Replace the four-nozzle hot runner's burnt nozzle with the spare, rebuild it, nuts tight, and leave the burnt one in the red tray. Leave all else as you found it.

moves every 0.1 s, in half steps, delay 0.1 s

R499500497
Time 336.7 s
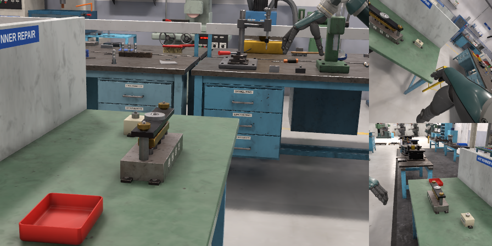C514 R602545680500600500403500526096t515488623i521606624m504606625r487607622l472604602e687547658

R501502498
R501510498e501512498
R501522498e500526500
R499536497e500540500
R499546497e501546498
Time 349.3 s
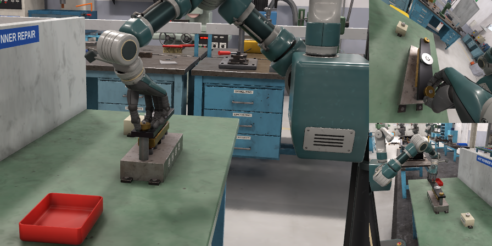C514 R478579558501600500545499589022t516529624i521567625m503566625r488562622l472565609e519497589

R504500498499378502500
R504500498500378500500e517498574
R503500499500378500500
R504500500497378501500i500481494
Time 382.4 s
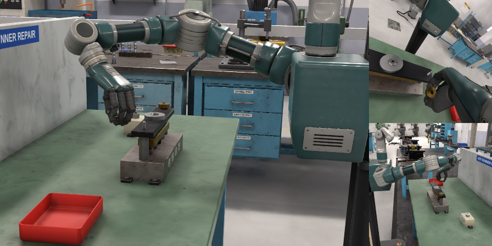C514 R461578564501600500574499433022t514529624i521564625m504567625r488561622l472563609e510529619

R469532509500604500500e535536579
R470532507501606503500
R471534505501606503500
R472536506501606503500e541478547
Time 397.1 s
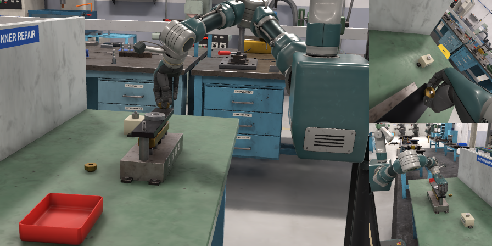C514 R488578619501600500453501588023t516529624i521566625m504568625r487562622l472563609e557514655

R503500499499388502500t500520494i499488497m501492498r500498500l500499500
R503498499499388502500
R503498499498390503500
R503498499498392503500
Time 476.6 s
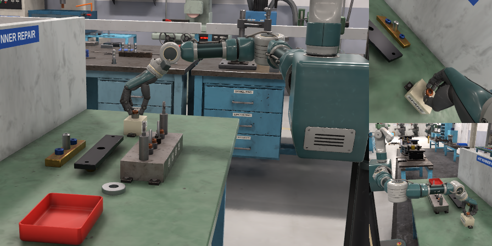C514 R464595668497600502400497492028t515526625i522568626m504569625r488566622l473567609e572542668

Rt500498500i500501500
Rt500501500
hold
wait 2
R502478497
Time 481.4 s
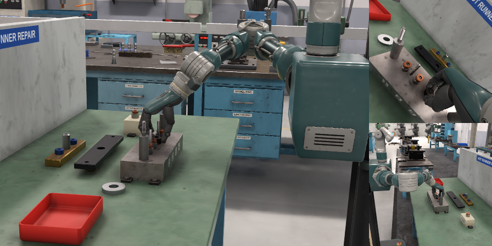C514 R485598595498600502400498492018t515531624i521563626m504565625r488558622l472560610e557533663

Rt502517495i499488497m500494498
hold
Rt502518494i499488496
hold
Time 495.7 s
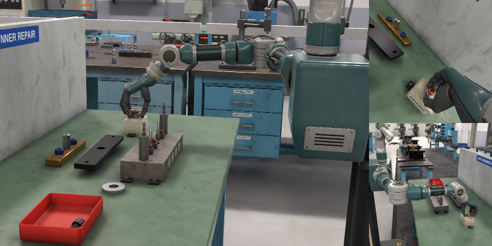C514 R464598668498600502400498492025t515527624i521567625m504566625r488566622l472566610e571545668

Rt501511498i500494499m500499499r500497500
Rt502518495i500490498m500497499l500499500
Rt502519494i499491498m500496499
Rt501514496i499492498m500494498r500498500l500499500
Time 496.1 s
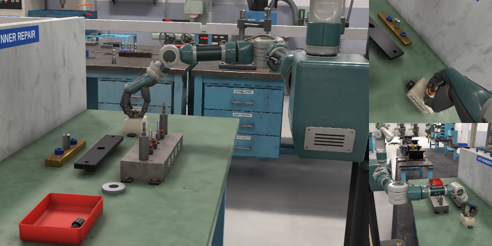C514 R464598668498600502400498492018t516532623i521564625m504566625r488562622l472564609e571545668

Rt500509497i499494498
Rl500499500
hold
Rm501495499
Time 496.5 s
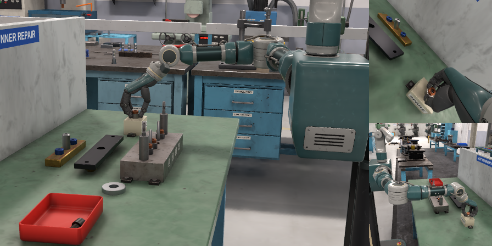C514 R464598668498600502400498492018t516531623i521564625m504565625r488560622l472563609e571545668

hold
R502490497
R502476497
R501462498
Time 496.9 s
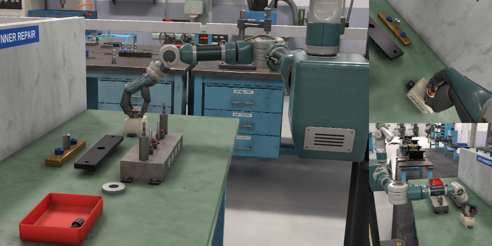C514 R464596668498600502400499492018t516531623i521564625m504565625r488560622l472563609e571544668

R501454498e501486498
R501452498t500511497
R500452496t500513496i500493498m500494497
R503442492t500515496i500492498
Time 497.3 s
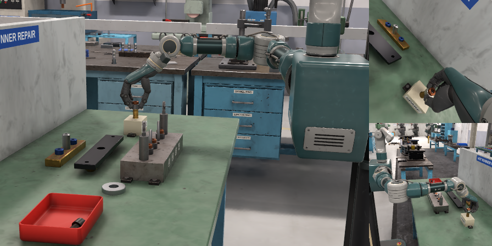C514 R464588668498600502400498492018t516531623i521564625m504565625r488560622l472563609e571542668

R505426482t500516495i500491498m500493497
R509412463t500517495m501492498l500499500
R516408441i499490497m501491497r500499500
R523414422e507474497
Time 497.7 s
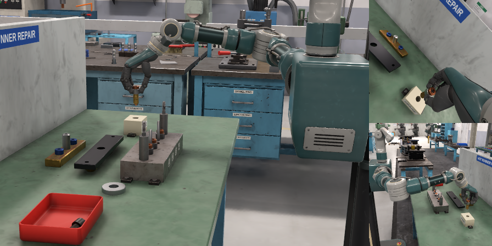C514 R466572662498600502400498492017t515532623i521563625m504565625r488560622l472562609e572539667

R526424410
R527436401
R527448397
R530458392
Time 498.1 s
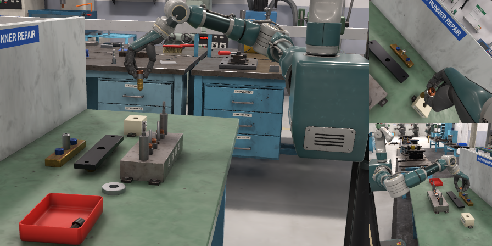C514 R471559643498600502400498492017t515532623i521563625m504565625r488560622l472562609e572534667

R531468387
R532478385e488476493
R532492385e485474490
R532510385e482476491
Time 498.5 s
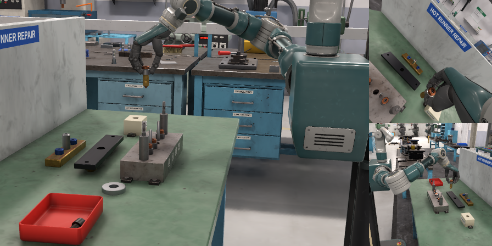C514 R477555621498600503400498492017t515532623i521563625m504565625r488559622l472562609e570530665

R532528390e478482491
R530550400
R526570414
R520586435
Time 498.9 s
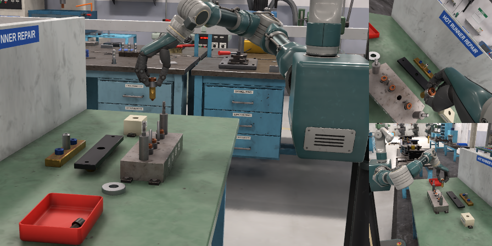C514 R483564601497600503400498493017t515532623i521563625m504565625r488559622l472562609e564527663

R513594454498500499500
R510586473e486522503
R507568485e492516502
R504540493
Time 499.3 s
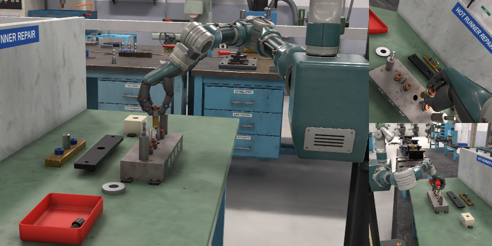C514 R484581595498600502400498493017t515532623i521563625m504565625r488559622l472562609e560530663

hold
R501502498
hold
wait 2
Rt502517495m500490496l500499500
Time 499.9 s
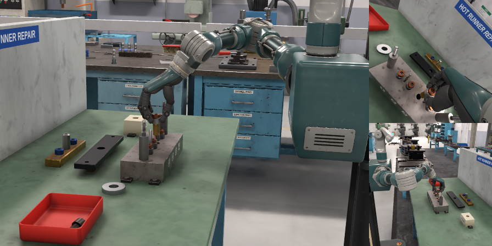C514 R484584595498600502400498493017t515532623i521563625m504565625r488559622l472562609e560531663

R502500497
R502510497
R500524496
R501534498
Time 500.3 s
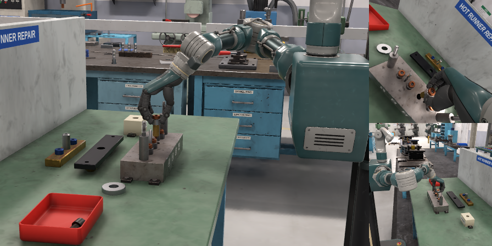C514 R484586595498600502400498493017t516532624i521563625m503565625r488559622l472561609e559532663

R501538498
R504536498
R502536497
R501534498
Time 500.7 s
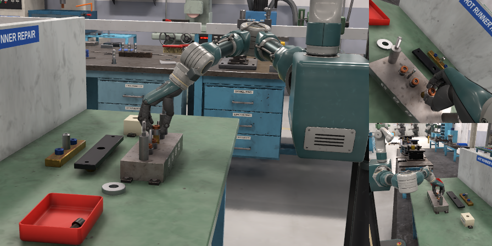C514 R484593595498600502400498492017t516532624i521563625m503564625r488559622l472561609e558535663

R501530498
R501518498
Rt499518494
hold
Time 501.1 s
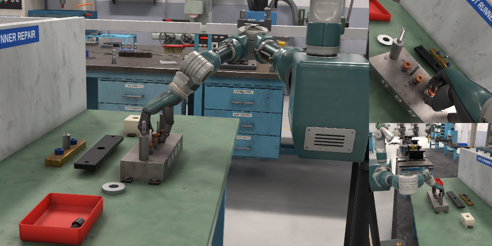C514 R484598595498600502400498492017t516531624i521562625m503564625r488559622l472561609e557537663

hold
hold
R501500498t499509497i500496499m501496498
Rt501500500i500499500m500499500
Rt500499500i500501500m500501500r500501500l500501500
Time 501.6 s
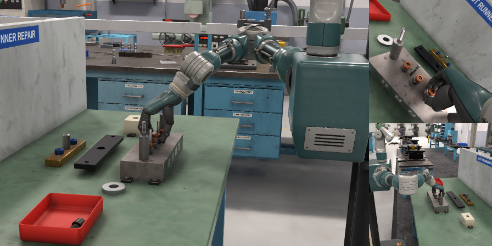C514 R484598595498600502400498493018t516530624i521563625m504564625r488559622l472561609e557537663

Rt500499500i500502500m500502500r500502500l500502500
Rt499499500i500503500m500503500r500503500l500503500
Rt499498500i500503500m500503500r500504500l500504500
Rt499491500i500508500m500507500r500511500l500510500
Rt498489500r500511500l500511500
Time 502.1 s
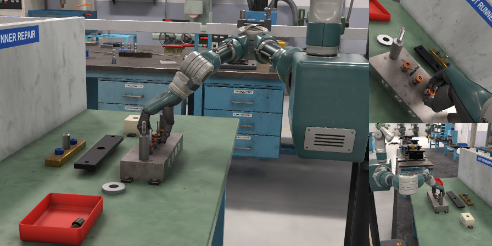C514 R484598595498600502400498493024t517528624i521567625m503568625r488564622l472565609e557537664

Rt498489500l500509500
hold
Rt499496500
hold
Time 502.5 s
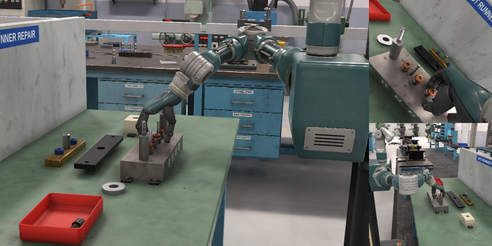C514 R484598595498600502400498493041t515517624i521573625m503573625r488574622l472576609e557537664

Rt500499500m501500500
Rt500501500
hold
Rt500502500
Rt500502500
Rt500503500
R501502498
Rt501503500
hold
Rt501503500
hold
R501498498t501504500
R501480498
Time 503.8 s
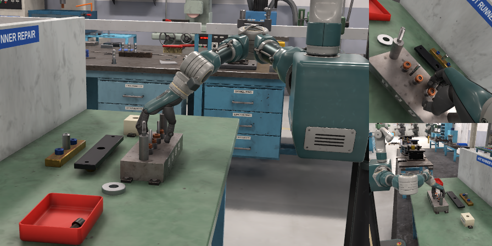C514 R484598595498600502400498492038t515519624i521573625m504573625r488574622l472576609e557537664

R498458499t500498500i500504500m500504500r500504500l500504500e510480499
R487438499t500490500i500510500m500510500r500510500l500509500
R469434500500500500500t500487500i500511500m500511500r500511500l501509500
R439444504498500499500t500490500
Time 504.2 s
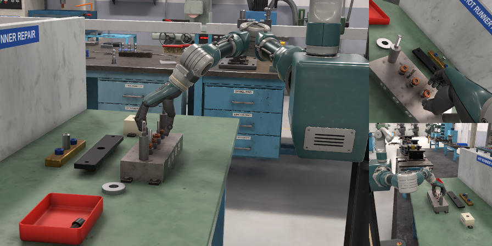C514 R483589595498600502400498492049t515516624i521580625m504580625r487580622l472582609e557532663

R413458507497502498500l500503500
R397474506496502500500l500502500e446482473
R394486507496502500500e442486468
R394496507497502501500e439494466
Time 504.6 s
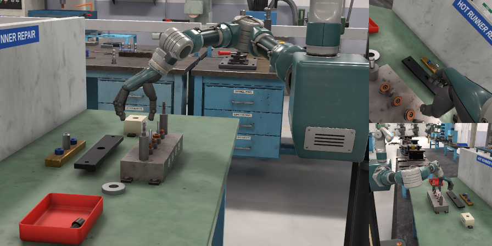C514 R465582596499600499400499493061t515508624i521585625m504585625r487585622l473587609e547528657

R394506507497504501500e435504464
R394514507496504502500e435510461
R394522507494502501500e434518458
R396532508496502502500e433526456
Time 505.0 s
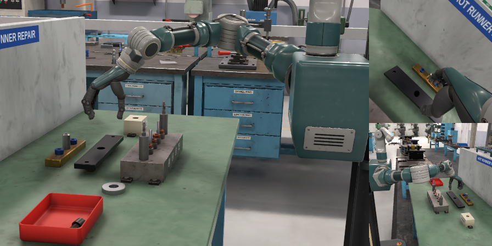C514 R444583598500600496400500495061t515508624i521585625m504585625r487585622l473588609e534529649

R401540506497502501500e436530452
R417550504497502501500
R434556503
R460552503499502502500
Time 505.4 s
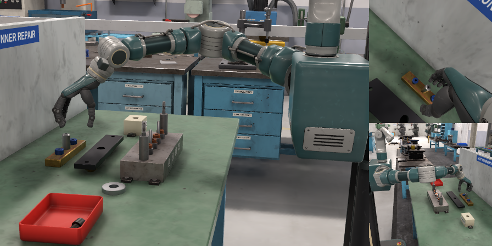C514 R425592599501600493400501496061t515508624i521585625m504585625r487585622l473588609e522536640

R481540500
R497522498
hold
hold
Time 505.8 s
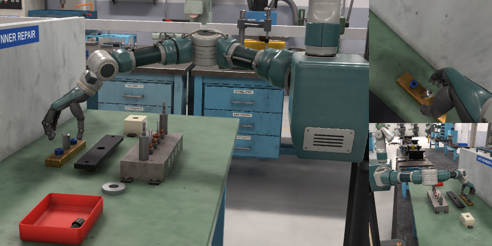C514 R421599599501600493400500497061t515508624i521585625m504585625r487585622l473588609e520539639

hold
hold
R503524499
R503548499t500501500i500499500r500499500l500498500
R503560499t500506500i500497500m500499500e493524496
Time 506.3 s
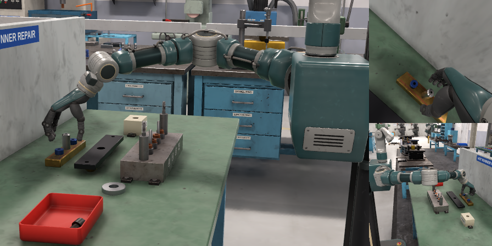C514 R421602599500600493400500497061t515508624i521585625m504585625r487585622l473587609e520542639

R501548498t500502500i500499500
R502528497r500499500
R504512498
hold
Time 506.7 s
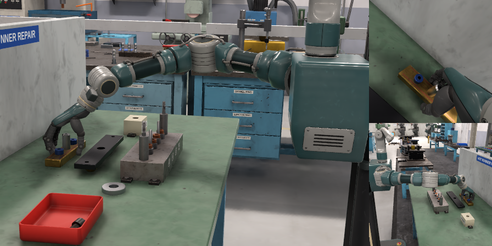C514 R421610599500600493400500497057t515511624i521583625m504584625r488584622l473585609e519544638

Rt500503500i500496500m500498500r500497500l500498500
Rt500509500i500491500m500492500r500492500l500492500
Rt500512500i500488500m500488500r500488500l500489500
Rt500511500i500488500m500488500r500488500l500489500
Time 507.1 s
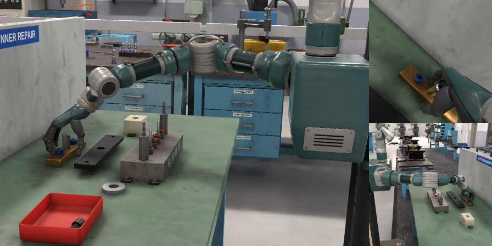C514 R421610599500600493400500497047t515516624i521577625m504580625r488579622l473580609e519544638

Rt500498500i500501500m500489500r500488500l500489500
Rm500492501r500488500l500489500
Rt501519496i499490498m500498499r500499499l500500499
Rt503539487i499479495m500494497r500503499l500504500
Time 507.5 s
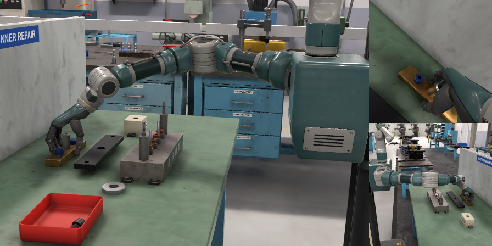C514 R420610599500600493400499497043t515516625i521576625m504571626r487567623l472566610e519544638

Rt505551478i499474492m500490495
Rt505548479m500488496r501495498
Ri500471491m500486495r501492498l500499500
hold
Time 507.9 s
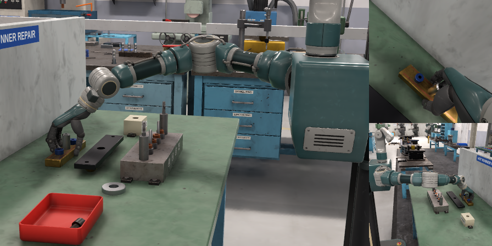C514 R421610599500600493400500497038t516521624i521575625m504572625r488569621l472570609e519544638

Rt504547479
hold
R502498497
R502494497
R502490497
R502484497
R504470498
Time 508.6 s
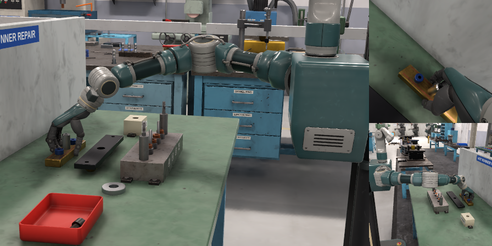C514 R421610600501600493400500497038t516520624i521575625m503572625r488569621l472570609e519544638

R508452495
R519428493
R535410489
R558400487e537450528
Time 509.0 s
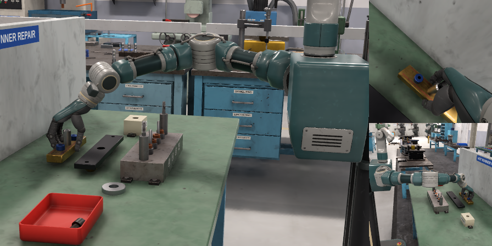C514 R423603599501600493400500497038t516520624i522575625m503572625r488569622l472570609e522539641

R578404485e549450535
R594418481e555460540
R603434480e560470540
R605446479e559476537
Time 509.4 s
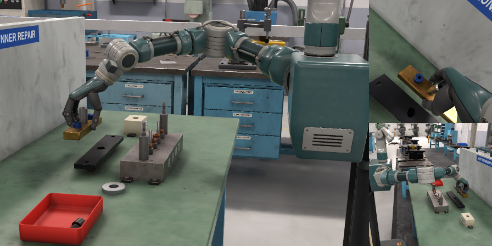C514 R439588596500600493400500497038t516520624i522575625m503572625r488569622l472570609e534531650

R605452479e559480535
R600460480e555486530
R589466483e549488524
R576474484499500497500e539496520
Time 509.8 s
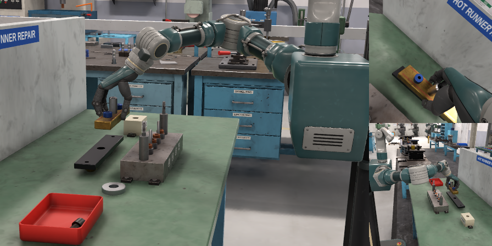C514 R459581593499600494400499497038t516520624i522574625m503572625r488569622l472570609e545528656

R563480486e533498516
R550486489e526500512
R536490492e518502509
R523490493e511500505
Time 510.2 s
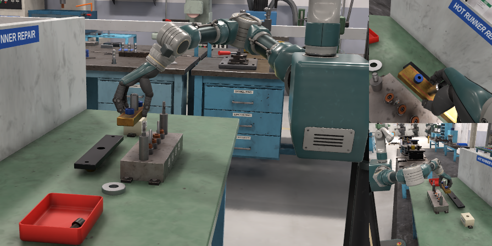C514 R471579591500600493400500497038t516520624i522574625m503572625r488569622l472570609e551528659

Re505500503
hold
R501490498
hold
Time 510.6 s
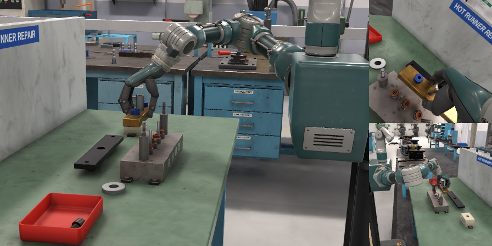C514 R473579591500600493400500497038t516520624i522574625m503572625r488569622l472570609e551528659

hold
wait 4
R515492495
R528494494
R539496491500502500500
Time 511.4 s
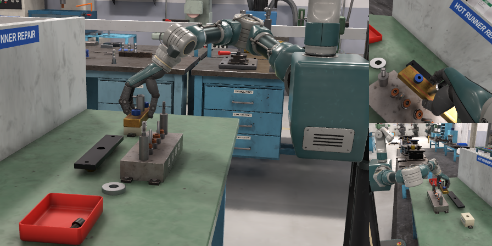C514 R475580590501600493400500497038t516520624i522574625m503572625r488569622l472570609e552528660

R537496490e516500505
R537500490e517500506
R531502491e514500504
R522502495
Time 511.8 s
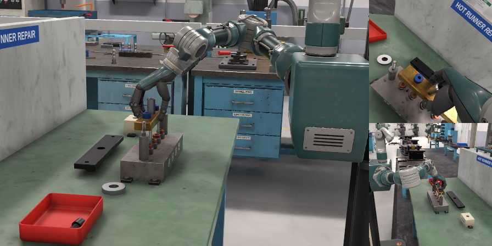C514 R482582589500600493400500498038t516520624i522574625m503572625r488569622l472570609e555529661

R509500496502502501500
R501500498
R499498497
R502498497
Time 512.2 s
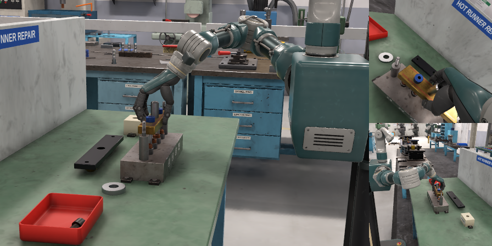C514 R483584589500600493400500499038t516520624i522574625m503572625r488569622l472570609e555529661

R504498498
hold
hold
hold
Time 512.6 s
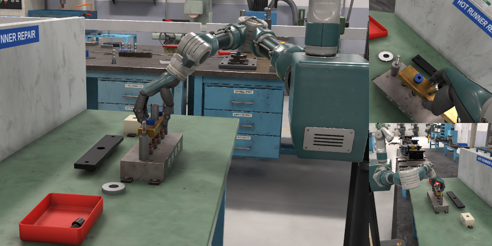C514 R483585589500600493400500499038t516520624i522574625m503572625r488569622l472570609e555530661

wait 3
R502488497
hold
hold
R502498497
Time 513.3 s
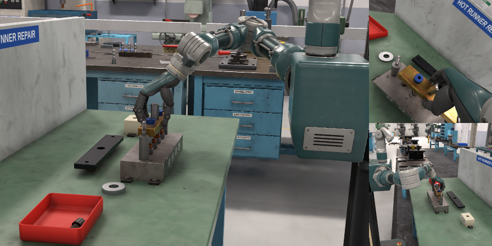C514 R483585589500600493400500499038t516520624i522574625m503572625r488569622l472570609e555530661

R502508497
R502516497
R501514498
R501512498
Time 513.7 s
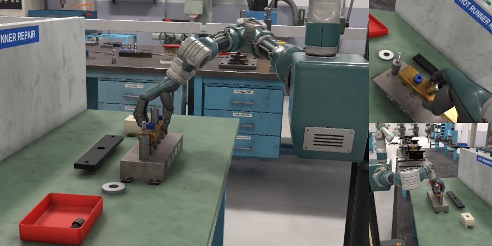C514 R483589589500600493400500499038t516520624i522574625m503572625r488569622l472570609e554532661

R501508498
R501500498t505548478m501487496
R502494497
hold
